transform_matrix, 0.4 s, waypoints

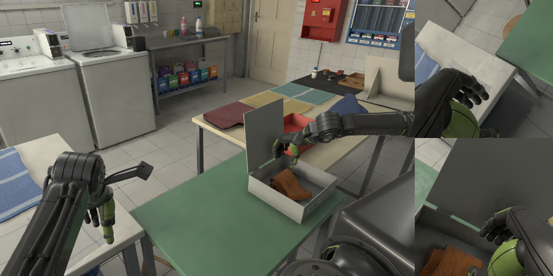R 513 -226 931, 10 1 -100, 99 6 10, 48, tips 15 16 124, 21 78 125, 4 79 125, -12 79 121, -28 81 109. L 440 378 1000, -13 3 -99, -97 18 13, 44, tips 15 -17 125, 21 -76 126, 4 -76 125, -13 -77 122, -28 -78 109. Base. Camera -39 409 1468, 75 -44 -49, -51 -86 0
right matrix: -0.056 0.994 0.096 0.513 0.998 0.055 0.011 -0.226 0.005 0.096 -0.995 0.931; gripper: 0.048; thumb: 0.015 0.016 0.124; index: 0.021 0.078 0.125; middle: 0.004 0.079 0.125; ring: -0.012 0.079 0.121; little: -0.028 0.081 0.109
left matrix: -0.186 -0.974 -0.129 0.440 -0.982 0.183 0.034 0.378 -0.010 0.133 -0.991 1.000; gripper: 0.044; thumb: 0.015 -0.017 0.125; index: 0.021 -0.076 0.126; middle: 0.004 -0.076 0.125; ring: -0.013 -0.077 0.122; little: -0.028 -0.078 0.109
base: 0.000 0.000 0.000

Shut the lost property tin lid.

right matrix: 0.103 0.908 0.405 0.550 0.995 -0.094 -0.042 -0.271 0.000 0.407 -0.913 1.084; index: 0.021 0.079 0.125; little: -0.027 0.080 0.109
left matrix: -0.186 -0.974 -0.129 0.440 -0.982 0.183 0.034 0.378 -0.009 0.133 -0.991 1.000; middle: 0.004 -0.077 0.125; little: -0.028 -0.079 0.109
